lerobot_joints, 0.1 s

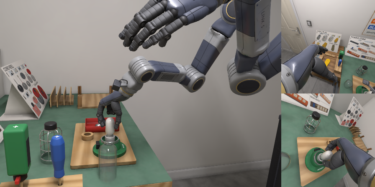R joints 35 29 -64 84 -8 -85 71, 532 -218 119, -1 0 -100, 74 -67 -1, 37, tips 15 21 124, 24 73 126, 7 73 125, -10 40 65, -22 39 59. L joints -61 50 53 125 -35 -91 24, 501 107 423, 42 -47 -78, -80 -59 -7, 96, tips 15 12 123, 21 -106 124, 4 -106 125, -13 -107 122, -28 -104 102. Torso joints 779. Base. Camera 623 548 423, -25 -94 -23, -97 24 5
{"right_j1.pos": 34.8, "right_j2.pos": 29.2, "right_j3.pos": -63.6, "right_j4.pos": 84.1, "right_j5.pos": -8.4, "right_j6.pos": -85.4, "right_j7.pos": 70.6, "right_grip.pos": 39, "right_thumb_x.pos": 14.9, "right_thumb_y.pos": 20.6, "right_thumb_z.pos": 124.4, "right_index_x.pos": 23.6, "right_index_y.pos": 73.0, "right_index_z.pos": 125.7, "right_middle_x.pos": 6.5, "right_middle_y.pos": 72.8, "right_middle_z.pos": 125.3, "right_ring_x.pos": -9.6, "right_ring_y.pos": 40.3, "right_ring_z.pos": 65.1, "right_little_x.pos": -21.5, "right_little_y.pos": 39.1, "right_little_z.pos": 59.1, "left_j1.pos": -60.7, "left_j2.pos": 50.3, "left_j3.pos": 52.8, "left_j4.pos": 124.7, "left_j5.pos": -34.6, "left_j6.pos": -91.0, "left_j7.pos": 24.0, "left_grip.pos": 100, "left_thumb_x.pos": 15.0, "left_thumb_y.pos": 12.0, "left_thumb_z.pos": 123.1, "left_index_x.pos": 21.1, "left_index_y.pos": -105.6, "left_index_z.pos": 124.2, "left_middle_x.pos": 4.0, "left_middle_y.pos": -106.2, "left_middle_z.pos": 125.3, "left_ring_x.pos": -12.6, "left_ring_y.pos": -106.9, "left_ring_z.pos": 121.5, "left_little_x.pos": -28.2, "left_little_y.pos": -104.4, "left_little_z.pos": 102.2, "t1.pos": 778.8, "forward.pos": 0.0, "left.pos": 0.0, "turn_left.pos": 0.0}

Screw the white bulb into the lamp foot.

{"right_j1.pos": 50.0, "right_j2.pos": 27.3, "right_j3.pos": -70.9, "right_j4.pos": 89.2, "right_j5.pos": 3.0, "right_j6.pos": -69.3, "right_j7.pos": 40.7, "right_grip.pos": 39, "right_thumb_x.pos": 14.3, "right_thumb_y.pos": 20.4, "right_thumb_z.pos": 124.5, "right_index_x.pos": 23.6, "right_index_y.pos": 73.1, "right_index_z.pos": 125.7, "right_middle_x.pos": 6.5, "right_middle_y.pos": 72.4, "right_middle_z.pos": 125.3, "right_ring_x.pos": -9.6, "right_ring_y.pos": 40.4, "right_ring_z.pos": 65.6, "right_little_x.pos": -21.3, "right_little_y.pos": 39.1, "right_little_z.pos": 58.8, "left_j1.pos": -60.6, "left_j2.pos": 50.3, "left_j3.pos": 52.9, "left_j4.pos": 124.5, "left_j5.pos": -34.5, "left_j6.pos": -90.9, "left_j7.pos": 24.0, "left_grip.pos": 100, "left_thumb_x.pos": 15.0, "left_thumb_y.pos": 11.9, "left_thumb_z.pos": 123.1, "left_index_x.pos": 21.1, "left_index_y.pos": -105.6, "left_index_z.pos": 124.2, "left_middle_x.pos": 4.0, "left_middle_y.pos": -106.2, "left_middle_z.pos": 125.3, "left_ring_x.pos": -12.6, "left_ring_y.pos": -106.9, "left_ring_z.pos": 121.5, "left_little_x.pos": -28.2, "left_little_y.pos": -104.4, "left_little_z.pos": 102.2, "t1.pos": 779.0, "forward.pos": -0.1, "left.pos": 0.0, "turn_left.pos": 0.0}
